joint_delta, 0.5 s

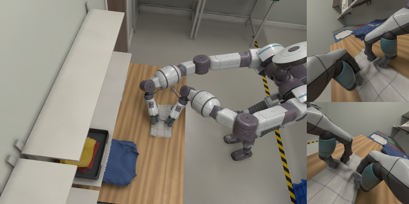R joints 115 14 -74 35 114 -79 -62, 950 -46 801, -17 7 -98, 16 99 5, 15, tips 22 45 150, 30 76 153, 6 84 153. L joints 133 15 -112 89 61 -91 138, 859 -10 802, 20 -6 -98, -54 -84 -6, 21, tips 22 -40 151, 30 -80 154, 7 -85 154. Torso joints 292. Base. Camera 1257 766 2194, -19 -55 -81, -97 23 7

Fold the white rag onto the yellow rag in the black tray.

R500498499494499499499486t501508499i500493499m499493500 L498500500499501502501479t501485496i500511497m499508498 B500500500
